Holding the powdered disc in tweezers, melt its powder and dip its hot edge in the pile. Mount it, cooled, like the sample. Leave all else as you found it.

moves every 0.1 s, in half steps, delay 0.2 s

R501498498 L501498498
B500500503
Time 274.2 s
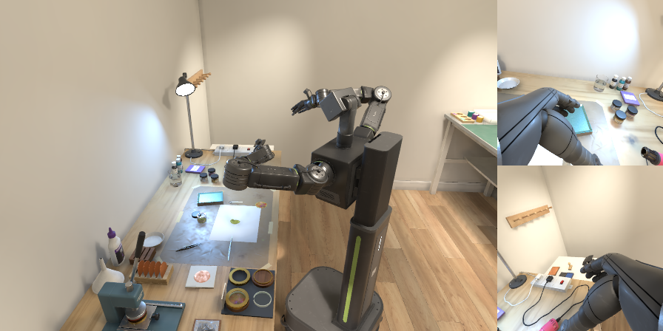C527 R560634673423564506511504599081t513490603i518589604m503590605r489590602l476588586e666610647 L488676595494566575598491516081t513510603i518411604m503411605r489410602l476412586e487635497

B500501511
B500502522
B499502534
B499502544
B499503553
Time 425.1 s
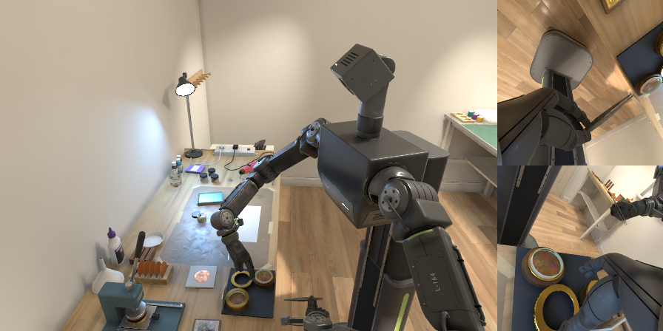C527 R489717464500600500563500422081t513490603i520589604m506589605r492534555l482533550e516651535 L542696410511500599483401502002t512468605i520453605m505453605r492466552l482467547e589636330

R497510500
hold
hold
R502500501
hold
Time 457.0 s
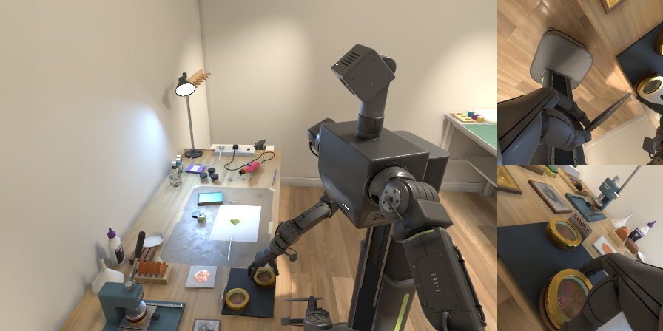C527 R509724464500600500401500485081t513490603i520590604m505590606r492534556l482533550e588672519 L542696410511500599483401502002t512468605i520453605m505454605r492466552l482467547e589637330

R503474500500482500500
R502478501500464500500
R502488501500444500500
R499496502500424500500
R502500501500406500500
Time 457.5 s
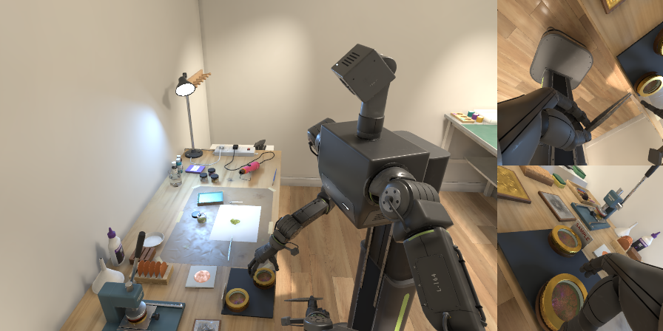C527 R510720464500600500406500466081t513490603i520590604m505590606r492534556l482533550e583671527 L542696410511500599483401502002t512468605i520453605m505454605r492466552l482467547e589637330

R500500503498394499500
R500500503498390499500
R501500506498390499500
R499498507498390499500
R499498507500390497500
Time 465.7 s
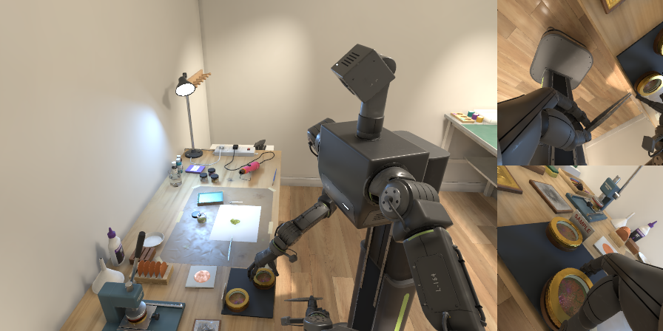C527 R509726464500600500401500485081t513489603i520590604m506590605r492533555l482533550e586672520 L542696410511500599483401502002t512468605i520453605m505454605r492466552l482467547e589637330

R500496503
R500490503
R502482501
R502474501500494500500
R502472501500482500500
R500478500500464500500
R499488502500446500500
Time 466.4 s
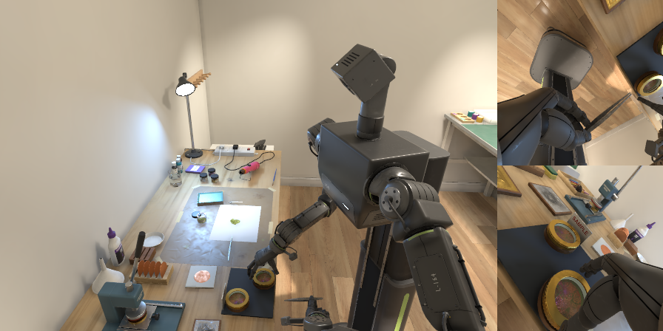C527 R509722464500600500402500481081t513489603i520590604m506590605r492533555l482533550e585672522 L542696410511500599483401502002t512468605i520453605m505454605r492466552l482467547e589637330

R500496500500424500500
R502498501498406499500
R502500501498394499500
R502500504498390499500
R501500506498388499500
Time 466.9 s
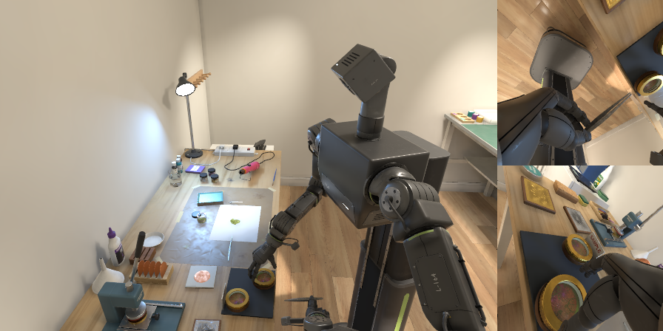C527 R509720463500600501424500435081t513489603i520590604m506590605r492533555l482533550e565666543 L542696410511500599483401502002t512468605i520453605m505454605r492466552l482467547e589637330

R499500507498390499500
R498498506498390499500
R498498506500390497500e393458484
R499498504500388497500
R500498500498388499500
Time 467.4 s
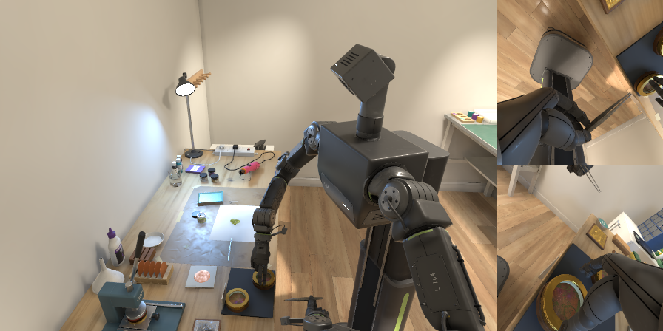C527 R509721464499600501499501400081t513489603i520590604m506590605r492533555l482533550e534652550 L542696410511500599483401502002t512468605i520453605m505454605r492466552l482467547e589636330

R501496498498396499500
R501496498498410499500
R501504498500436497500
R501516498501464498500
R502524501
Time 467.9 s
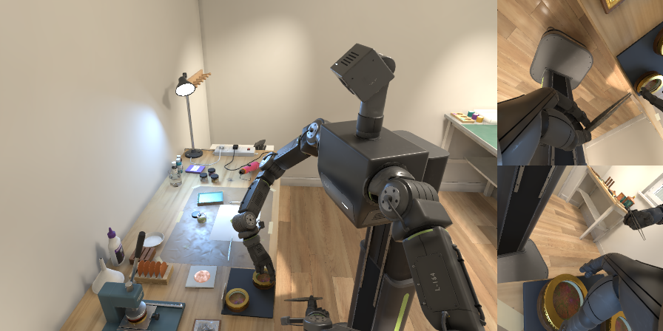C527 R509720464499600500570500428081t513489603i520590604m506590605r492533555l482533550e521651540 L542696410511500599483401502002t512468605i520453605m505454605r492466552l482467547e589636330

R502524501
R502520501
hold
hold
R502500501
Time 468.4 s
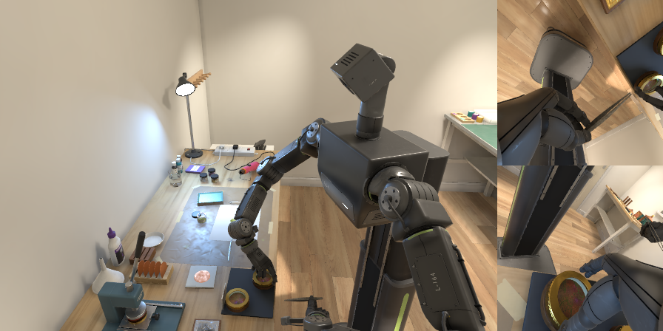C527 R509725464500600500577500436081t513489603i520590604m506590605r492533555l482533550e521653537 L542696410511500599483401502002t512468605i520453605m505454605r492466552l482467547e589636330

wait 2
R501500498t500505501i500492501m500495500
R501500496
R498500496i500493501m500495500
R498500499i501500500m500495500
R500502500m500495500
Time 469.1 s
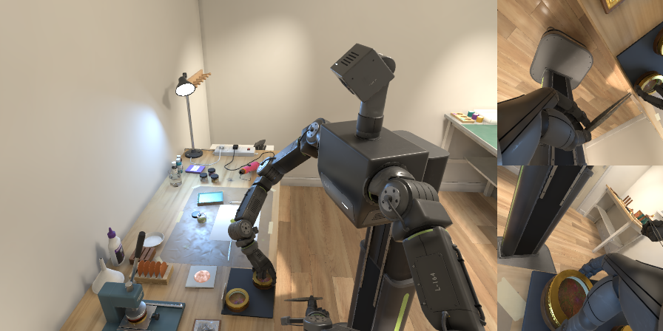C527 R509726463500600501576500436079t513493604i520583605m506585605r492533555l482533550e520654536 L542696410511500599483401502002t512468605i520453605m505454605r492466552l482467547e589636330

Rt500503501i500498501m499500500
R502506501t500519502i499489501m500493500r500501499l500500499
R502510501499504502500t501536501i498481502m500485500r500500498l500500498
R502510501499518502500t502548495i498475500m500478498r500500497
R500508503500538500500l500500498
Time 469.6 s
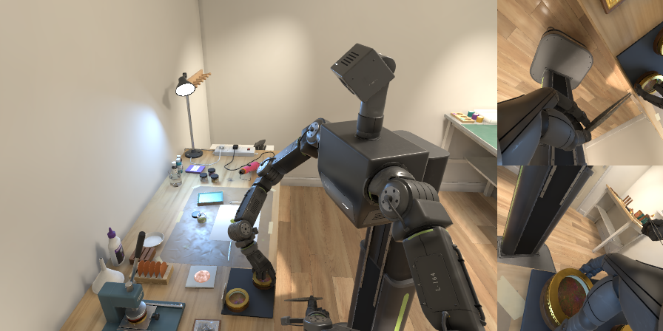C527 R509726463500600500576500435075t512495604i520582605m505582605r492534555l482533549e521654536 L542696410511500599483401502002t512468605i520453605m505454605r492466552l482467547e589636330

R502506504500562500500i498475500m499478498r500500498l501500498
R502506504500578500500t504546495r500500498
R503506502500588500500r500500498l500500498
R503506502500590500500
R503506502500590500500r499500498l500500498
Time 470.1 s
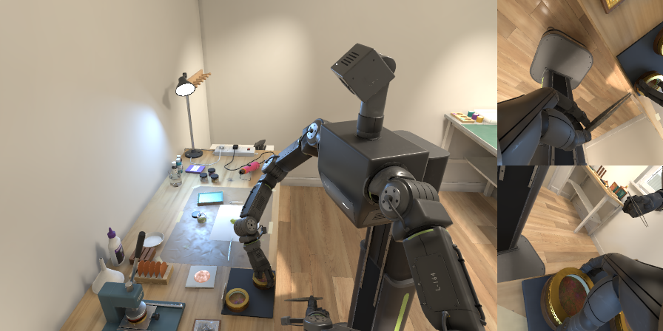C527 R508726464500600500533500406074t512496605i521583605m505582605r492533551l483533546e528654544 L542696410511500599483401502002t512468605i520453605m505454605r492466552l482467547e589636330

R504506501500590500500
R504506501500590500500
R506506499499590502500r500501498l500501499
R506506499499592502500
R504506498499592502500
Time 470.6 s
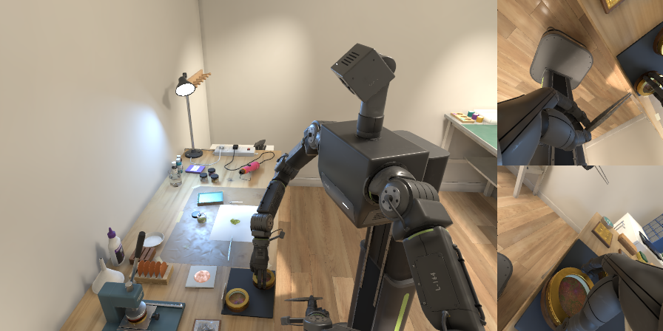C527 R509726464500600500472500404074t512496605i520582605m504582605r492533549l482533544e544657549 L542696411511500599483401502002t512468605i520453605m505454605r492466552l482467547e589636330

R504506498500592500500
R504506498500592500500t506546495i497475500m501478498r500501499l500501499
R501506498502594501500
R501506498502592501500
R503506500503580500500
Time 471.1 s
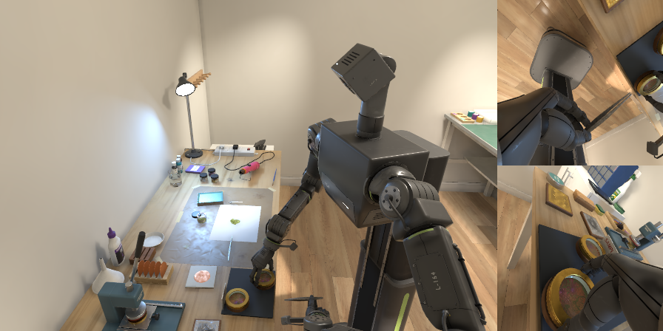C527 R509726463500600499413499450074t511496604i519582605m505582605r492535547l482535543e573669535 L543696411511501599483401502002t512468605i520453605m505454605r492466552l482467547e589636330

R503506500503564500500e559514419
R502502501500540500500t507546495r500501500
R500498500500520500500
R500498500
hold
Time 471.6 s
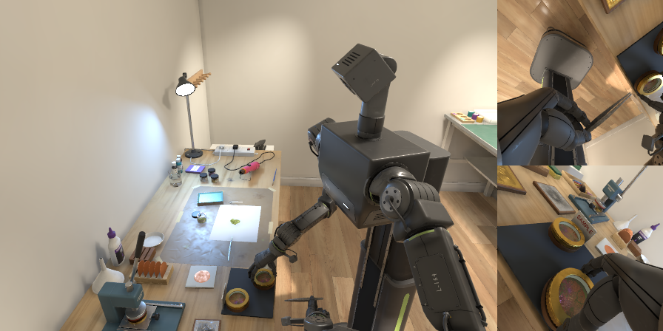C527 R509726464500600500401500484074t513496604i519582605m505582605r492536547l482535543e586672519 L542696410511500599483401502002t512468605i520453605m505454605r492466552l482467547e589636330

hold
Rt502535499i499481501m500484499
Rt500512501i500494501m500494500
R502498501t500499500i500501500m500501500
Rt500499500i500501500
Rt500499500i500502500m500502500
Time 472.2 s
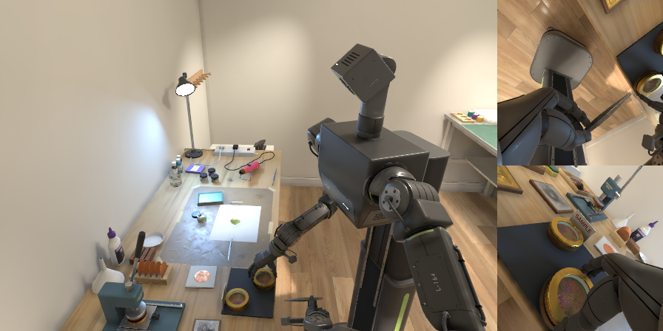C527 R509726463500600500401500485078t515494604i520584605m504583605r492536547l482535543e586672519 L542696410511500599483401502002t512468605i520453605m505454605r492466552l482467547e589636330

Rt500499500i500502500m500502500
Rt499497499i500505499m501506500r500499501l500499501
Rt499496499r500498503
Rt499497500r500499505l500498504
Rt499499500r500499504
Rl501498503
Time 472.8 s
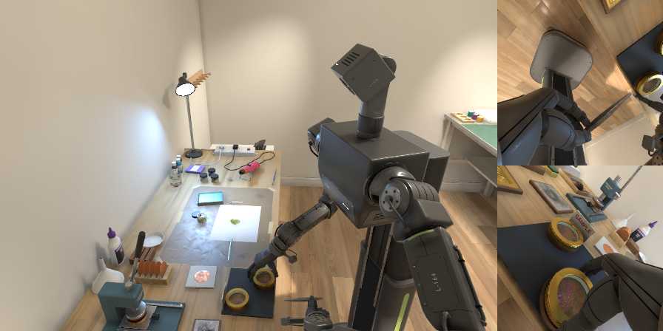C527 R509726463500600500401500485081t514489603i520590604m505589605r492534551l482533545e586672519 L542696410511500599483401502002t512468605i520453605m505454605r492466552l482467547e589636330

Rr500500502l501500504
Rr500500502l500501503
Rl500501502
Rr500500502l500500501
hold
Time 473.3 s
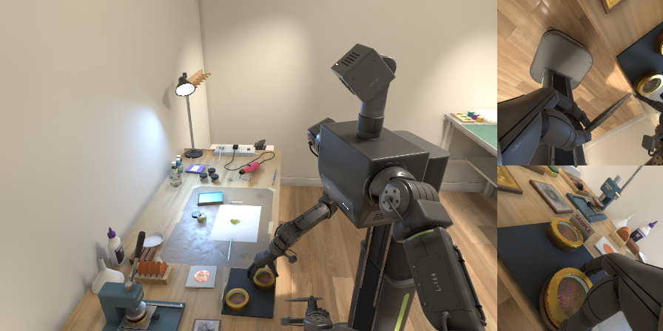C527 R509726463500600500401500485081t513490603i520590604m505589605r492534555l482533550e586672519 L542696410511500599483401502002t512468605i520453605m505454605r492466552l482467547e589636330

R502498501
R502496501
R502492501
R502486501
R500478503500498500500
R502474501500488500500
R500474500500474500500
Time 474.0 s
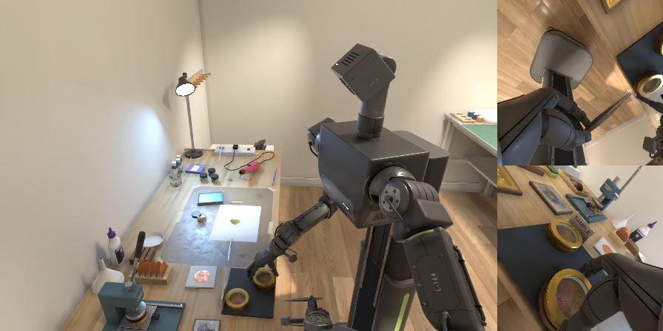C527 R509724463500600500401500485081t513490603i520590604m505589605r492534555l482533550e587672519 L542696410511500599483401502002t512468605i520453605m505454605r492466552l482467547e589636330

R500484500500454500500
R500492500500436500500e423482592
R500498500500414500500
R502500501498400499500
R502500504498390499500
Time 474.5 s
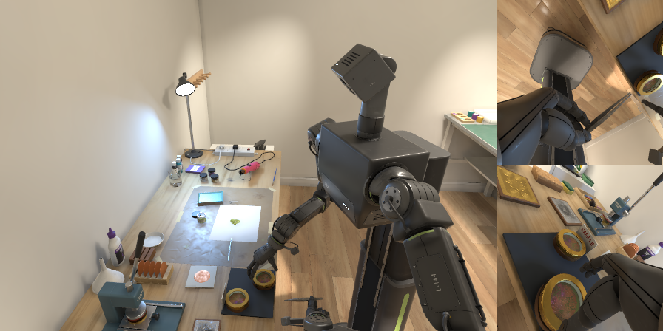C527 R509720463500600501410500456081t513490603i520590604m505589605r492534555l482533550e574669534 L542696410511500599483401502002t512468605i520453605m505454605r492466552l482467547e589636330

R502500504498388499500
R501500506498388499500
R498498506500390497500e360436522
R498498506500390497500
R499498504498390499500
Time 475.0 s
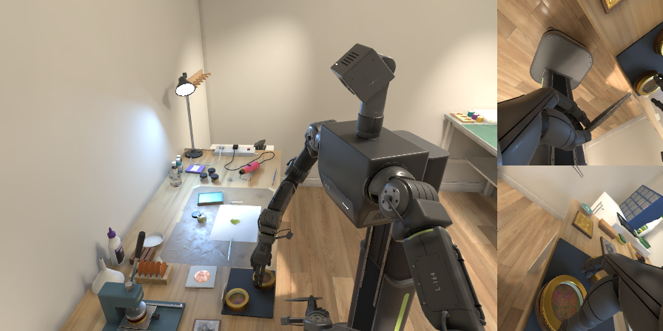C527 R509721463499600501474500403081t513490603i520590604m505589605r492534555l482533550e541655550 L542696411511500599483401502002t512468605i520453605m505454605r492466552l482467547e589636330

R500498503498388499500
R500498500498390499500
R501496498500402497500
R501498498500422497500
R501508498500450497500
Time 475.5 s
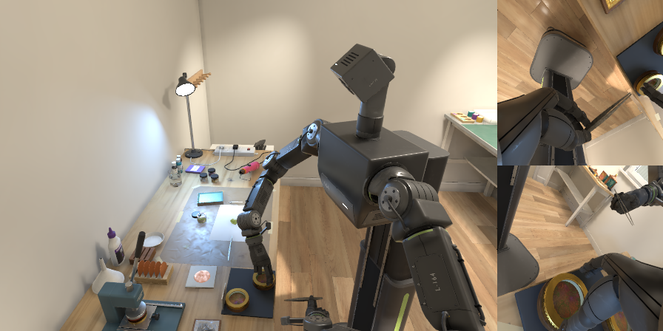C527 R509721463499600500561501421081t513490603i520590604m505589605r492534555l482533550e523651542 L542696410511501599483401502002t512468605i520453605m505454605r492466552l482467547e589636330

R502520501
R502526501
R502524501
R502516501
hold
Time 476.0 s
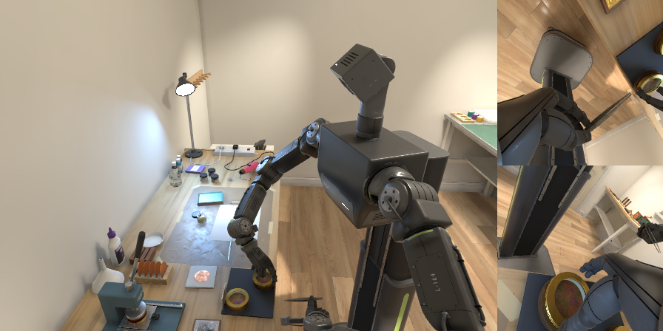C527 R509724463501600500577499436081t513490603i520590604m505589605r492534555l482533550e520653537 L542696410511500599483401502002t512468605i520453605m505454605r492466552l482467547e589636330

hold
hold
R501500498t499503501i500493502m500497500
R501500496t499505501i500490501m500495500
R501500496i500491501m500495500
Rt500505500i500499500m500495500
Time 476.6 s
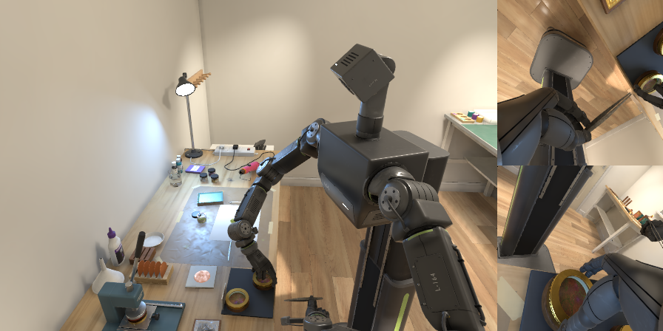C527 R509726463500600500577500436081t513491604i520586605m505588605r492534555l482533550e520654536 L542696410511500599483401502002t512468605i520453605m505454605r492466552l482467547e589636330

R500502500t500501501m500495500
Rm500495500
R502506501t500511502i500492501m500496500
R502510501499504502500t500529501i499484501m500489500r500500498l500500498
R500508503500518500500t502545497i499477501m500481499l501500498
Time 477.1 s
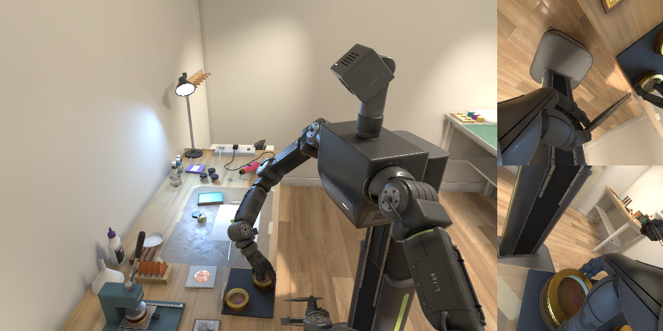C527 R509726462500600500577500436078t513493604i520583605m505583605r492534555l482533550e520654535 L542696410511500599483401502002t512468605i520453605m505454605r492466552l482467547e589636330

R500506503500538500500t502548494i499476500m500478498r500500497
R502506504502560501500t503546495i498475501l501500498
R502506504502578501500r500500498
R502506504500588500500t504545495r500500498l500500498
R503506502500590500500i497474500r500500498l500500498
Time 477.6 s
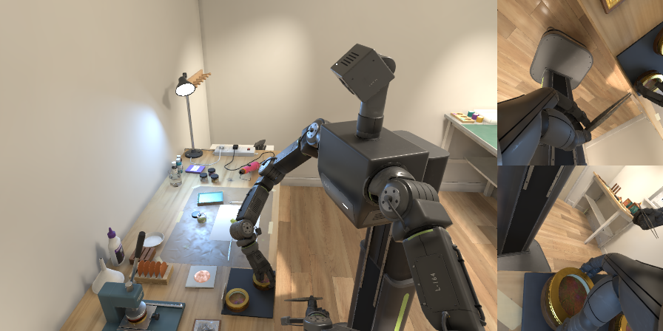C527 R508727463500600500552500415074t511497604i521583605m505582605r492534552l483533547e525654541 L542696410511500599483401502002t512468605i520453605m505454605r492466552l482467547e589636330

R503506502500590500500
R504506501500590500500t505545495r500500498l500500498
R504506501502592501500
R504504501502592501500e612546497
R504504501502592501500r499501499l500501499
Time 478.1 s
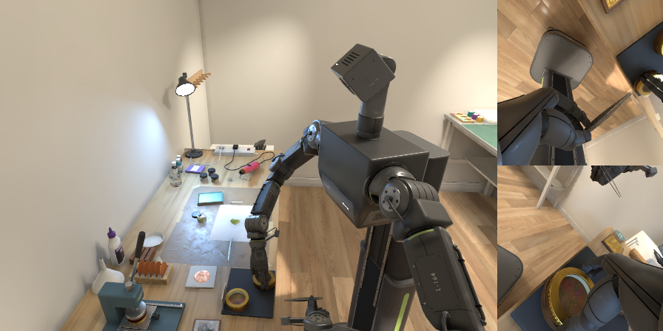C527 R509727463501600500493500400074t512496604i520583605m505582605r492534549l482533545e539656548 L542696410511500599483401502002t512468605i520453605m505454605r492466552l482467547e589637330

R504506501502592501500
R503506500502592501500
R502504501502592501500
R502506501502592501500t505546495r500501499l500501499
R502506501503590500500
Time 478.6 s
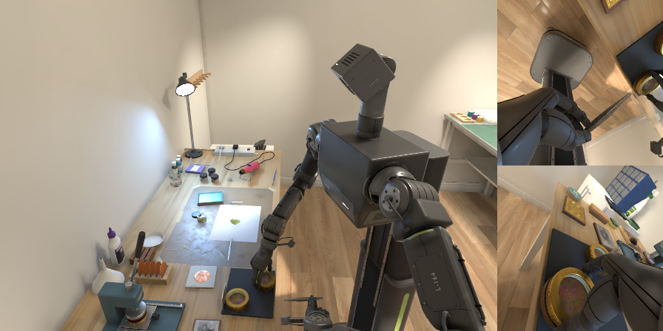C527 R509727462500600499430499428074t512496604i520582605m505582605r491534548l482534544e568668539 L542696411511501599483401502002t512468605i520453605m505454605r492466552l482467547e589637330

R502506504503580500500e598520389
R500504503503566500500e556512419
R500500503503542500500e520506462
R499498502
R499498502
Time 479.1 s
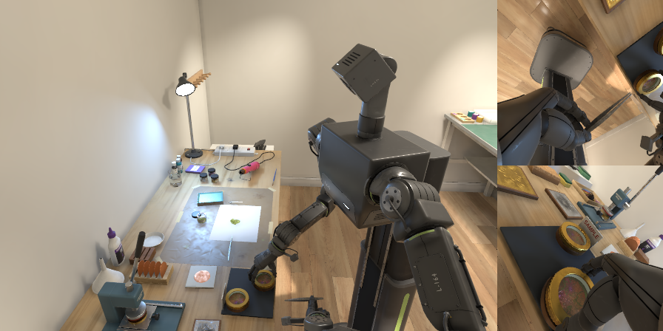C527 R509727462500600500402500480074t513496605i520583605m505582605r492535547l482535543e586672519 L543696410511500599483401502002t512468605i520453605m505454605r492466552l482467547e589637330

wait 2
R500498503t501535499i498481501m500484499r500501500
Rt500512501i499494501m500494500
R500496503t500499500i500501500m500501500r500499500
Rt500499500i500501500m500501500r500499500e495500506
Rt500499500i500502500m500502500
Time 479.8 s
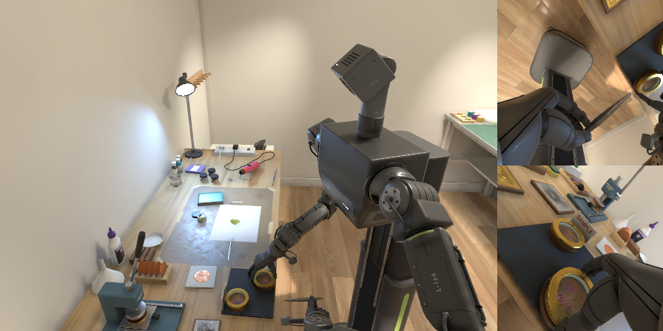C527 R509726462500600500401500485076t514495604i520584605m505583605r492536547l482535543e585673519 L542696410511500599483401502002t512468605i520453605m505454605r492466552l482467547e589636330

Rt500499500i500502500m500502500
Rt500497499i500505499m500506500r500500501l500500501
R502500501t499496499r500498502l500499503
Rt499497499r500499505
Rl501499504
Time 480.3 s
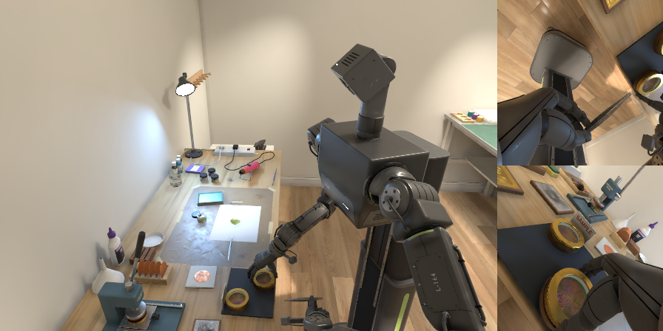C527 R509726462500600500401500485081t514491603i520589604m505589605r492534548l482534544e585673520 L542696410511500599483401502002t512468605i520453605m505454605r492466552l482467547e589636330

Ri500500501r500500503l500500503
Rr500500502
Rr500500502
Rl500500501
Rr500500502
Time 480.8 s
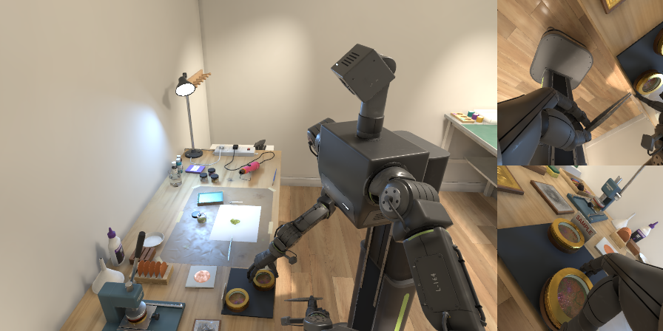C527 R509726462500600500401500485081t513489603i520589604m505590605r492534553l482534548e585673520 L542696410511500599483401502002t512468605i520453605m505454605r492466552l482467547e589637330

Rl501499502
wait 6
R502498501
R502496501
R502494501
R502486501
R500478503500498500500
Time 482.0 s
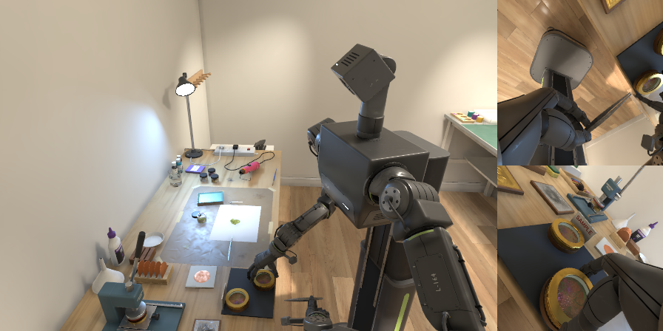C527 R509726462500600500401500485081t513489603i520588605m505590605r492533555l482533550e585673520 L542696410511500599483401502002t512468605i520453605m505454605r492466552l482467547e589637330

R500474500500488500500
R500474500500474500500
R500484500500454500500
R500492500497436500500
R500498500498414499500
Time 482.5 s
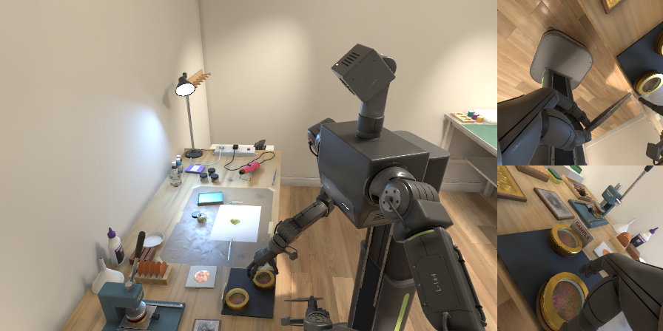C527 R509721462500600501403500475081t513489603i520588605m505590605r492533555l482533550e581672525 L542696410511500599483401502002t512468605i520453605m505454605r492466552l482467547e589637330

R499498502498400499500
R500500503498392499500
R501500506498390499500
R501500506498388499500
R499498507498388499500
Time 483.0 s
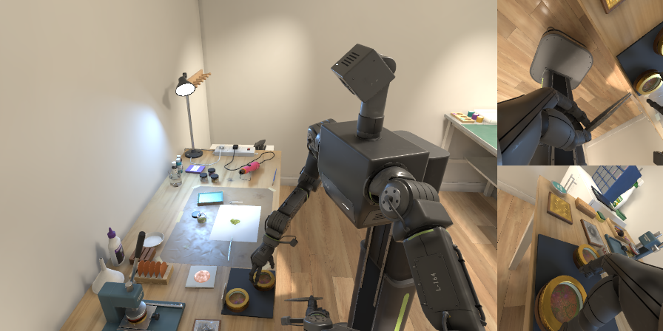C527 R509721461500600500442500418081t513489603i520588605m505590605r492533555l482533550e553662546 L542696410511500599483401502002t512468605i520453605m505454605r492466552l482467547e589637330

R498498506498390499500
R499498504498390499500e403468475
R499498502498388499500
R500496500500390497500
R501496498500402497500
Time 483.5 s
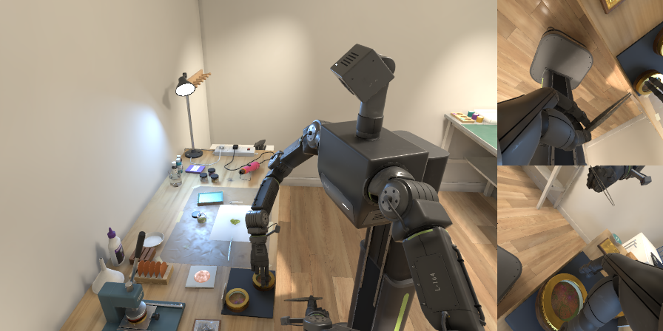C527 R509721462499600500524501403081t513489603i520588605m505590605r492533555l482533550e528652546 L542696410511501599483401502002t512468605i520453605m505454605r492466552l482467547e589636330

R501500498500420500500
R500510500500450500500
R502520501
R502524501
R503524502
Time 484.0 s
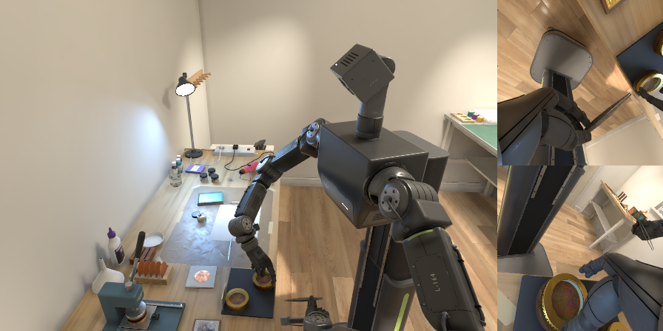C527 R508722462500600500576500435081t513489603i520588605m505590605r492533555l482533550e519653537 L542696410511500599483401502002t512468605i520453605m505454605r492466552l482467547e589636330

R502516501
R502508501
hold
hold
hold
